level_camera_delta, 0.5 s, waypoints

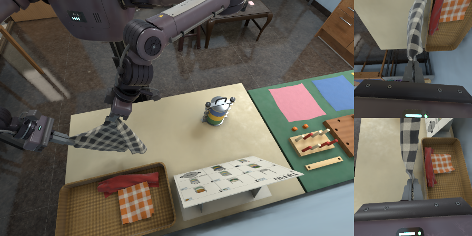R -387 576 238, 60 80 3, 24 -14 -96, 2. L -207 472 282, -53 84 -11, 11 -6 -99, 2. Base. Camera 844, 1 86 51, 100 -1 0

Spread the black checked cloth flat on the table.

R491466487489504524498 L516514493505485515498 B500500500
